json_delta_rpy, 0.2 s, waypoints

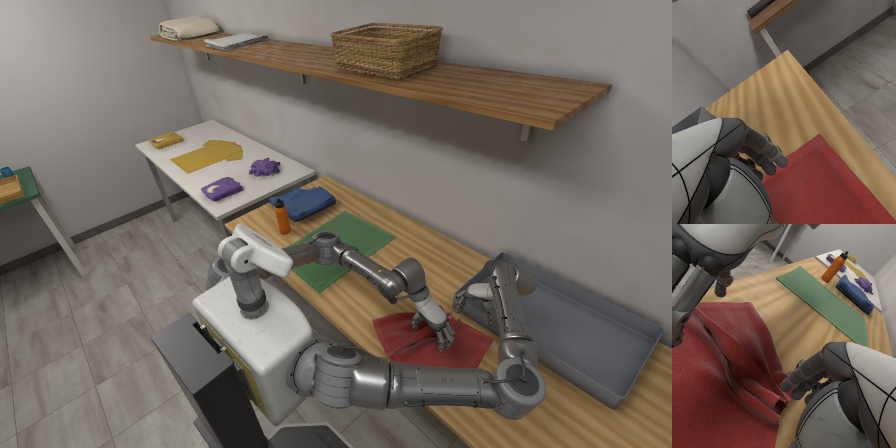R 648 -296 131, -1 -5 -100, -2 100 -5, 88, tips 10 -1 134, 24 104 137, 7 103 136, -11 104 131. L 480 -228 128, -1 8 -100, -1 100 8, 88, tips 10 0 134, 25 -104 136, 7 -104 135, -12 -104 132. Base. Camera -189 -608 1131, 54 61 -58, 70 -71 -9

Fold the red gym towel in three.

{"right": {"position": {"x": 0.7, "y": -11.4, "z": -16.3}, "rotation": {"roll": 1.9, "pitch": 0.0, "yaw": 0.5}, "grip": 0.78, "thumb": {"thumb_x": 0.0, "thumb_y": 0.0, "thumb_z": -1.0}, "index": {"index_x": 0.0, "index_y": 4.0, "index_z": -1.0}, "middle": {"middle_x": 0.0, "middle_y": -2.3, "middle_z": 0.0}, "ring": {"ring_x": 0.0, "ring_y": -2.0, "ring_z": 0.0}}, "left": {"position": {"x": -6.6, "y": -34.3, "z": -14.1}, "rotation": {"roll": -1.5, "pitch": -0.2, "yaw": 0.4}, "grip": 0.79, "thumb": {"thumb_x": 0.8, "thumb_y": -2.9, "thumb_z": -0.1}, "index": {"index_x": 0.0, "index_y": 2.8, "index_z": -0.1}, "middle": {"middle_x": 0.0, "middle_y": 5.0, "middle_z": 0.0}, "ring": {"ring_x": 0.0, "ring_y": 4.0, "ring_z": 0.0}}, "base": {"forward": 0.0, "left": 0.1, "turn_left": 0.0}}
